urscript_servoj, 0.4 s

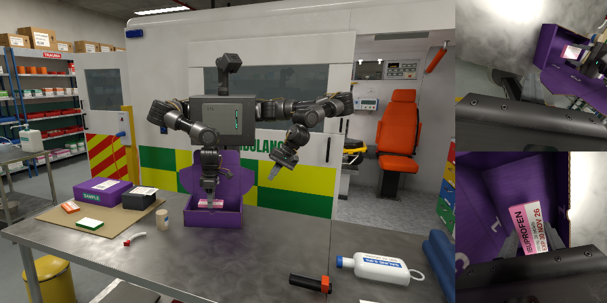R joints 97 -1 -114 87 -66 8 -91, 507 -14 80, 0 0 -100, 100 0 0, 49. L joints 107 55 -112 118 -51 18 -23, 461 240 185, 0 -49 -87, -1 -87 49, 0. Torso joints 836. Base. Camera 1543 139 586, -96 -8 -26, -8 100 -1
servoj([1.6870, -0.0159, -1.9865, 1.5196, -1.1576, 0.1371, -1.5970]) # right
rq_move(141) # right
servoj([1.8688, 0.9629, -1.9616, 2.0674, -0.8941, 0.3066, -0.4044]) # left
rq_move(255) # left
set_torso([0.836])
set_base([0.000, 0.000, 0.0000])

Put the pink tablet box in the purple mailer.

servoj([1.5861, -0.0422, -2.0470, 1.4311, -1.0981, 0.0782, -1.6566]) # right
rq_move(145) # right
set_base([0.000, 0.000, 0.0001])
